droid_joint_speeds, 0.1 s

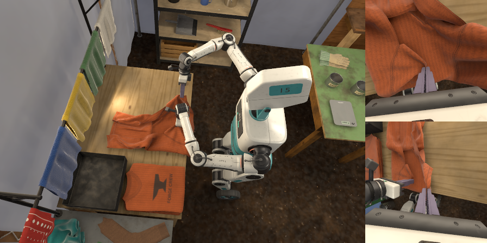R joints 109 59 -103 99 -64 79 43, 463 -236 982, 0 34 -94, -9 -94 -34, 4. L joints 71 -2 -74 73 -111 93 67, 460 -91 847, 0 -10 -99, -6 -99 10, 2. Torso joints 336. Base. Camera 476 631 2304, -2 -46 -89, -100 -7 6

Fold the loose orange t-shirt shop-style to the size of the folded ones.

[0.00, 0.00, 0.00, 0.00, 0.00, 0.00, 0.00, 1.00, -0.03, 0.06, -0.01, 0.02, -0.01, -0.03, -0.03, 1.00, 0.000, 0.000, 0.000, 0.00]
